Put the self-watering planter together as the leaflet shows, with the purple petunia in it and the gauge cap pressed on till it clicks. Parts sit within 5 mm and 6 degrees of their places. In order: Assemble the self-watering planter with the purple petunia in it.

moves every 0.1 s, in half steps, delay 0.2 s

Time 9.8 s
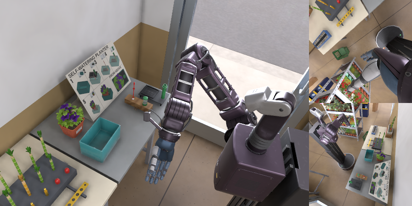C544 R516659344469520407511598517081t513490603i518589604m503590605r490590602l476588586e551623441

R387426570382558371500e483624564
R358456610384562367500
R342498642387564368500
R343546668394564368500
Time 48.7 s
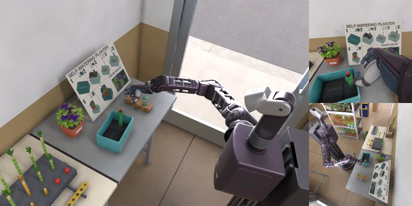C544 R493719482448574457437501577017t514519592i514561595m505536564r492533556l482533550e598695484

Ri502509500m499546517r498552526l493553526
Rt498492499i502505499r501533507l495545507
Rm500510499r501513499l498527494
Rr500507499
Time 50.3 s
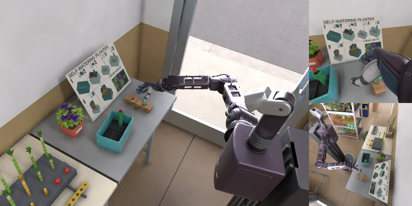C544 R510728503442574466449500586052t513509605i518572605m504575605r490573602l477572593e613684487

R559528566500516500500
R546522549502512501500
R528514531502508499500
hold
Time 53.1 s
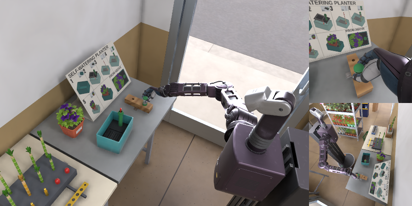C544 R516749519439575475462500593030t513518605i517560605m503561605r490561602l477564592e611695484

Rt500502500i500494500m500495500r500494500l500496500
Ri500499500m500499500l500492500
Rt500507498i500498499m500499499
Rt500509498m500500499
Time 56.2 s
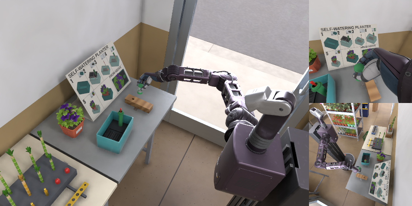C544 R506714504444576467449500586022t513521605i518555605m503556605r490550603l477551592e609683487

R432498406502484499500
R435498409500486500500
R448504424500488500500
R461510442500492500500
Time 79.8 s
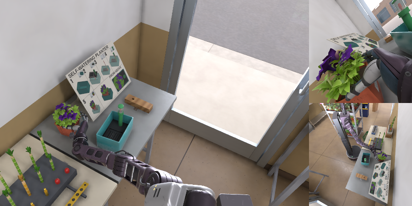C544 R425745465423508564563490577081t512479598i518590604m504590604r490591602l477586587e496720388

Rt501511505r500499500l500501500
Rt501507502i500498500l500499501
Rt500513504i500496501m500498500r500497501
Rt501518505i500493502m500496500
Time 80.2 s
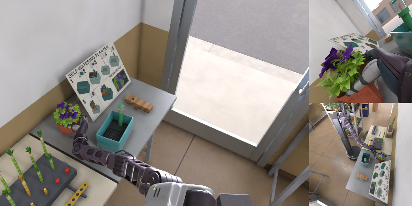C544 R425745465424508564563490577081t512484601i517583605m504581605r489586601l477583588e496720388

Rt501520505i500491501m500496500
Rm500495500l500495502
Rt501517503i500494500m500494500r501496501l500494502
Ri500496500m500494500r501497501l500492502
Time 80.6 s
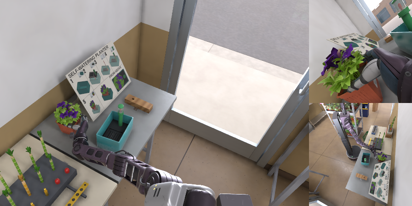C544 R425745465424508564563490577073t512492604i517578606m504578605r489588601l477582589e496720388

Rt501508501i500496500
Rt501509500i500496499m500496499r500498501l500496501
Ri500497499
Rt501509500i500497500m500497500l500497500
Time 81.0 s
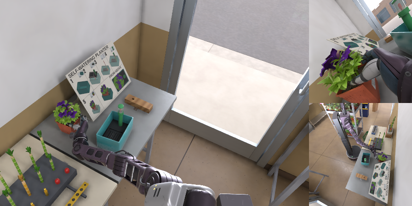C544 R425745465424508564563490577055t512504606i517571606m504572605r489586602l477573591e496720388

Rt502509499i500496500m500497500l500496500
Rt502509499r501497501
Rt502510499i501496499m500497500r501498500l500498500
Rt502510499i501495499m499495500l500497500
Rt501509499i500494499m500494500l500495500
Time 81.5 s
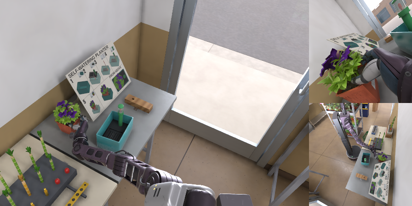C544 R425745465424508564563490577048t511508606i517568606m504568605r489587602l477569592e496720388

R503496497r500498500
Ri500496500
Rt502509498i500492499m500492499l500493500
R502498499t502506499m499492500r500499500l500491500
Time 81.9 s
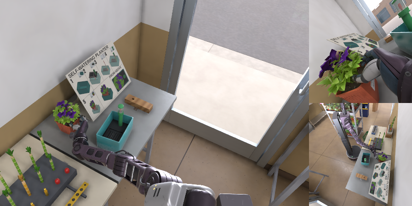C544 R425745465424508564563490577035t512515605i517563605m504563605r489586602l477565592e496720388

Ri500493500r500499500l500491500
Rl500495500
Rt501490502i501511501m500511501r500507498l498511500
Rt501467497i501537495m500537495r500518492l495533494
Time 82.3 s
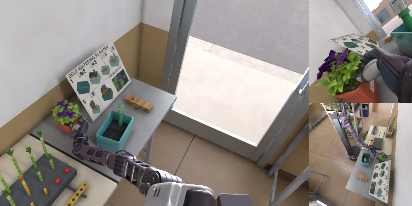C544 R426745465424508564563490577025t511519604i517557604m504557605r489584602l477556592e497720388

Rt500454488i501551486m500550488r500522489l497544483
Rt499460485m500540487r500520488l499538479
Rt500477486i500523488l501519485
Rt501490491i500508494m500510493r500506495l501508492
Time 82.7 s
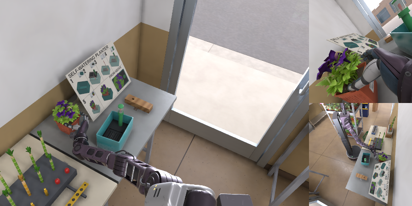C544 R426745466424508564563490577081t512492604i518588602m503587603r489599596l473584588e497720388

Rm500505497l501504496
Rm500503498
hold
R501496498l500501499
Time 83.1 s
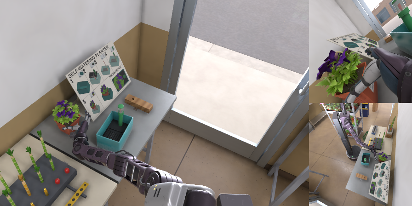C544 R426745466424508564563490577081t512469589i518610590m503610591r489611588l474604571e497720388

hold
R502496499
R502496499
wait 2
R503496497
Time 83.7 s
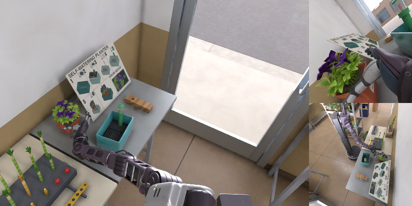C544 R426744466424508564563490577081t513469589i518610589m503611591r489611587l474606569e497720388

hold
R502496499
R501496498
R501496496
R509496490
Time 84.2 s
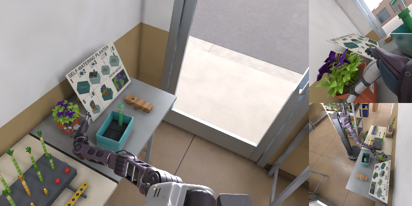C544 R426744466424508564563490577081t513469589i518610589m503611591r489611587l474606569e497720388

R520496483
R525496478
R525496478
R526496476
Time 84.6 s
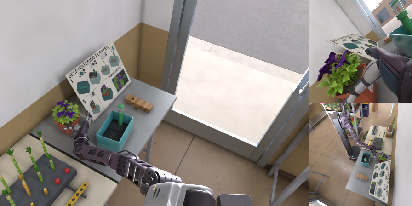C544 R427744464424509564563490577081t513469589i518610589m503611591r489611587l474606569e501722389

R528496475
R536492471
R536484469e552502514
R531462474e549492519
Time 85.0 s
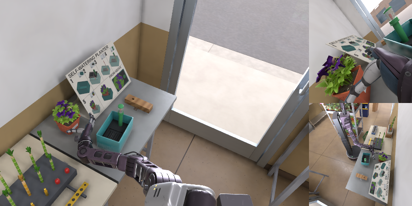C544 R433743460424509564563490577081t513469589i518610589m503611591r489611587l474606569e510725390

R518442482e535492515
R507442492e520500502
R501454496e508508494
R501472498
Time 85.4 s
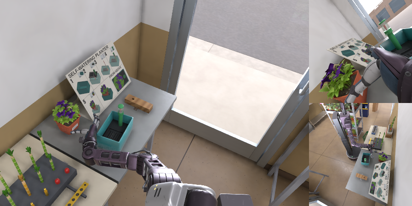C544 R439738455424509564563490577081t513469589i518610589m503611591r489611587l474606569e520724393

hold
hold
hold
hold
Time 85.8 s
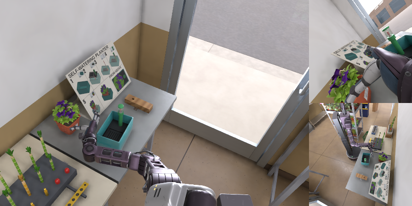C544 R439730455424509564563490577081t513469589i518610589m503611591r489611587l474606569e521725392

hold
hold
R499500498
hold
hold
R501500498
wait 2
R499498498
R495498494 B501500498
R491498489500498500500 B502500495
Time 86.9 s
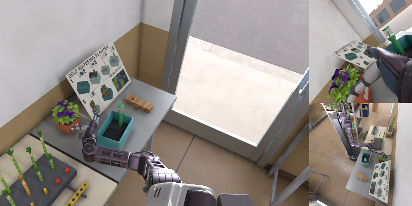C544 R439731455424508564563490577081t513469589i518610589m503611591r489611587l474606569e521725392

R488500484500496500500 B503500491
R483500480500496500500 B504500489
R480498477500494500500 B505499486
R476498474500494500500 B505499484
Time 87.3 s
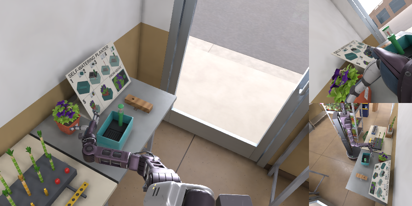C544 R439731455424508564563490577081t513469589i518610589m503611591r489611587l474606569e521725392

R473500471500492500500 B506499482
R472500467500492500500 B507500481
R469498464500490500500 B508500479
R468498461500490500500 B508499477
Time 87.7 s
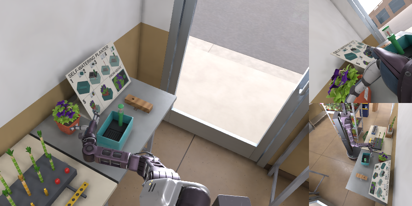C544 R439731455424509564564490577081t513469589i518610589m503611591r489611587l474606569e521727392

R466498460500490500500 B508499477
R465500462500490500500 B508499477
R466500460502490501500 B508499476
R467498459502490501500 B509499476
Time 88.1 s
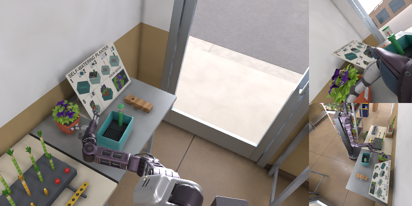C544 R439731455424509564563490577081t513469589i518610589m503611591r489611587l474606569e521728391

R467498463500490500500 B508500477
R467498463500490500500 B508500478
R471498464500492500500e489502497 B507499479
R472498467500492500500 B507499480
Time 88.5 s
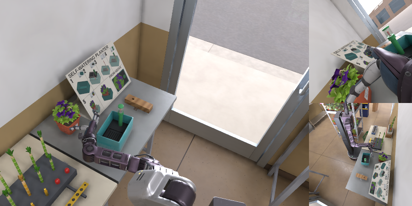C544 R439731455424509564563490577081t513469589i518610589m503611591r489611587l474606569e521730391

R475500474500492500500 B506499482
R478500475500492500500 B506500485
R482498478 B505500487
R485498481500496500500 B504500490
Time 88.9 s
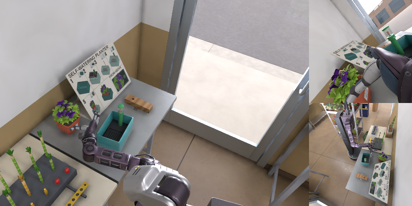C544 R439731455424509564564490577081t513469589i518610589m503611591r489611587l474606569e521731392

R488498486500496500500 B502500492
R495498490 B501500495
hold
hold
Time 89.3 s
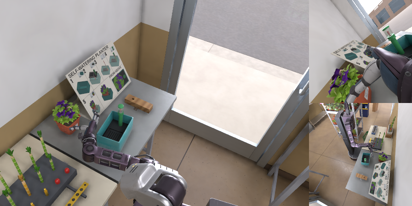C544 R439731455424509564564490577081t513469589i518610589m503611591r489611587l474606569e521731391

hold
R490510505
R477524514
R463538524
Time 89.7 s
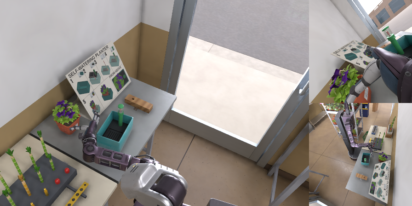C544 R439731455424509564564490577081t513469589i518610589m503611591r489611587l474606569e521731391

R458546529
R455548530
R457542531
R462530528
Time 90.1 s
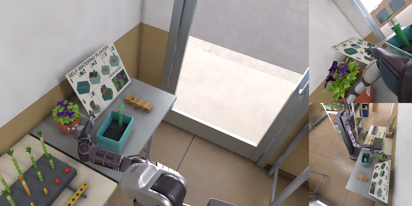C544 R431739460424508564564490577081t513469589i518610589m503611591r489611587l474606569e512731390

R467520526
R473512521
R475504520
R478500516
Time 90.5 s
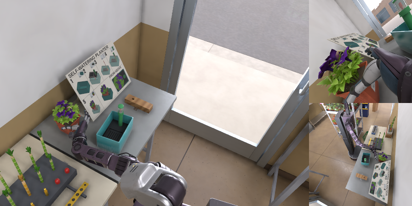C544 R425745466424508564563490577081t513469589i518610589m503611591r489611587l474606569e499727389

R481500513t499500500
R489500507
hold
Rt498501500
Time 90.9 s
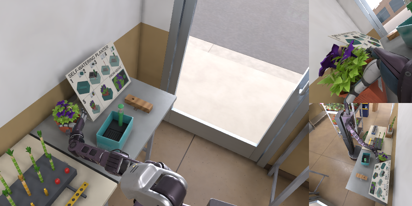C544 R420745470424508564563490577081t514468589i518610589m503611591r489611587l474606569e489721389

hold
Rt497501500
hold
Rt496501500
hold
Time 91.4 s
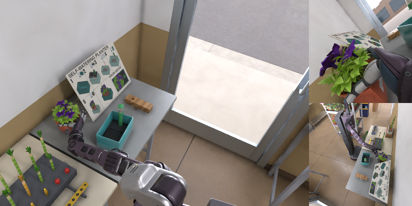C544 R419745470424509564564491577081t514469589i518610589m503611591r489611587l474606569e487720389

hold
Rt498506506i500488509m500488509r500488509l502490511
Rt499511510
Rt499511509i500489509m500488509r500489509l502490510
Ri500489507m500487507r500489507l501489509
Rt499506504i500489507m500488506r500489506l500490507
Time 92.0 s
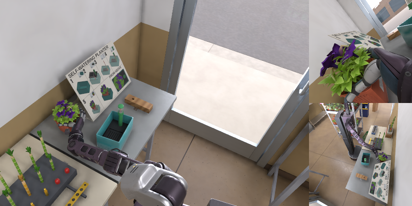C544 R419745470424509564563491577081t514473593i518602596m503603597r489603594l476599577e487720389

Rt498505503i500487506m500488504r500488504l500491506
Rt499506503i500500499m500489502r500494502
Rt498509504i500503498m500499500r500504499l500501499
Rt498512505
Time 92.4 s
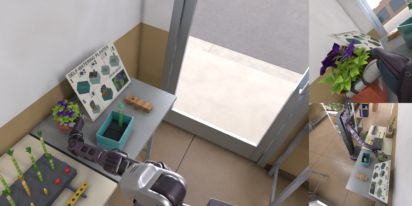C544 R419746470424509564564491577081t514479598i517591603m504589605r489591601l476587586e487720389

Rt498516505
Rt498510503m500498500r500499500l500499501
Rt498509502i500497501m500496501
Rt497507502l500499501
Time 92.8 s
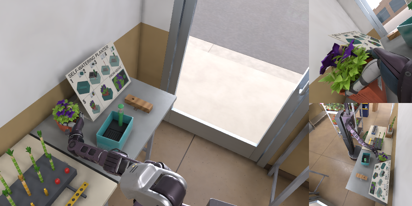C544 R419746470424509564563490577081t515483600i518594602m504589605r489594600l476587586e487720389

Rm499496501r500499500
Rt498507502i500497501
hold
Rr501500500
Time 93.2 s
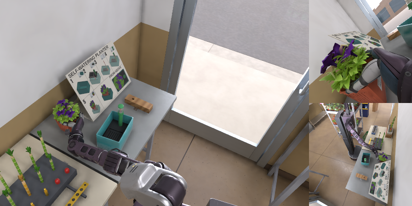C544 R419746470424509564564490577081t514486602i517592602m504587605r489593600l476588586e487720389

Rt498508502
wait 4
R502498499
hold
hold
R502498499l501499500
hold
hold
R502496499l500498501
Rm499498500
R501492496
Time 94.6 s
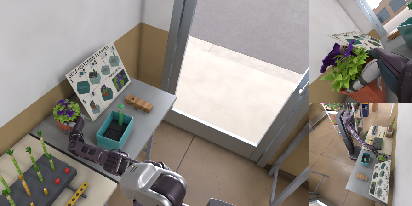C544 R420746470424509564564490577081t515487602i517591602m504586605r490594600l476588586e487720389

R501492496
R501490496
hold
hold
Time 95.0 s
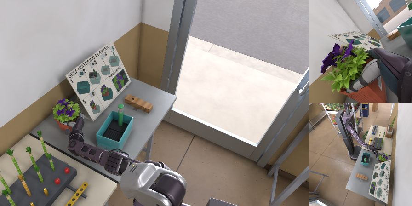C544 R420745470424509564564490577081t514487602i517591602m504585605r490594600l475588586e488721390

Rt499508502m500499500
hold
Ri501498501
Rt499512503i501494503m500495500
hold
Rt499512504
Rt499513504i501495502m499497500
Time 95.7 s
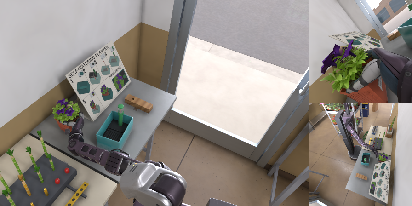C544 R420745470424509564564490577081t514487602i516591603m504584605r490594600l475588586e489721390

R502490499t499514504i501495502m499497500
R502480499
R503470497
R503464497
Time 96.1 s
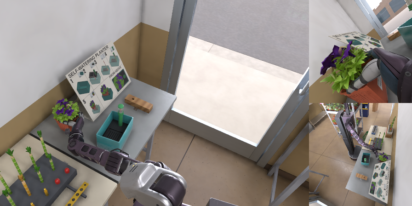C544 R419744470424509564564490577081t513487602i516588604m504580605r490594600l476587586e489721390

R501468496
R501480496
hold
hold
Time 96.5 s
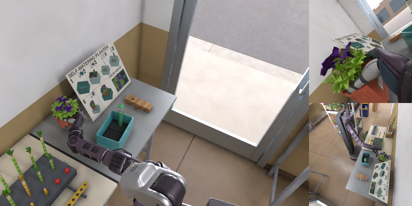C544 R420739470424509564564490577081t512488603i516587605m504579605r490594600l476588586e493722391

hold
hold
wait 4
R514480494
R528460490501498502500e552514516
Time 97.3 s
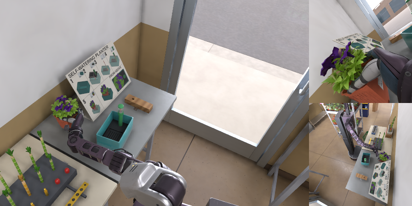C544 R420738470424509564564490577081t511488603i516587605m504579605r490594600l476588586e493722391

R546438487501496502500e579518524
R556424481503494503500e588512527
R565418480503494503500
R569418479503492503500
